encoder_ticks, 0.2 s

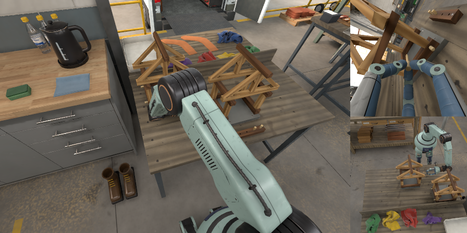R joints -14 61 84 -74 89 -26, 512 -112 902, -1 -99 -17, 0 17 -99, 6, tips 0 -12 146, 9 6 146, -9 5 146. Torso joints 283. Base. Head -17 53. Camera 43 188 1526, 58 -18 -80, -30 -96 0
1892,2740,3008,1208,3064,1749,6,0,-12,146,9,6,146,-9,5,146,283,0,0,2048,1853,2648

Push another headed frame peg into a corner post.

1905,2820,2870,1194,3069,1690,0,0,2,138,-9,-5,134,9,-5,134,283,0,0,2048,1853,2648
